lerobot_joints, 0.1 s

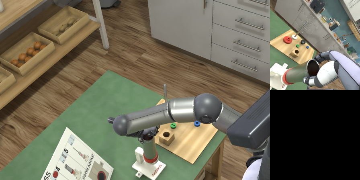R joints 138 -11 13 75 -28 -89 139, 504 -117 229, 0 -1 -100, -41 -91 1, 43, tips 12 10 105, 21 66 105, 5 66 105, -9 36 47. Torso joints 827. Base. Camera 52 589 1401, 38 -56 -73, -89 -44 -12
{"j1.pos": 138.3, "j2.pos": -11.1, "j3.pos": 12.5, "j4.pos": 75.3, "j5.pos": -27.7, "j6.pos": -88.7, "j7.pos": 138.5, "grip.pos": 54, "thumb_x.pos": 12.3, "thumb_y.pos": 10.4, "thumb_z.pos": 104.6, "index_x.pos": 20.8, "index_y.pos": 66.1, "index_z.pos": 105.1, "middle_x.pos": 5.1, "middle_y.pos": 66.2, "middle_z.pos": 105.5, "ring_x.pos": -9.0, "ring_y.pos": 35.7, "ring_z.pos": 47.0, "t1.pos": 827.4, "forward.pos": 0.0, "left.pos": 0.0, "turn_left.pos": 0.0}

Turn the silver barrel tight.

{"j1.pos": 138.0, "j2.pos": -11.1, "j3.pos": 12.4, "j4.pos": 74.7, "j5.pos": -27.5, "j6.pos": -89.1, "j7.pos": 138.7, "grip.pos": 35, "thumb_x.pos": 14.3, "thumb_y.pos": 25.9, "thumb_z.pos": 102.0, "index_x.pos": 19.3, "index_y.pos": 58.6, "index_z.pos": 104.1, "middle_x.pos": 5.1, "middle_y.pos": 58.2, "middle_z.pos": 103.5, "ring_x.pos": -9.1, "ring_y.pos": 35.7, "ring_z.pos": 46.9, "t1.pos": 827.4, "forward.pos": 0.1, "left.pos": 0.1, "turn_left.pos": 0.0}
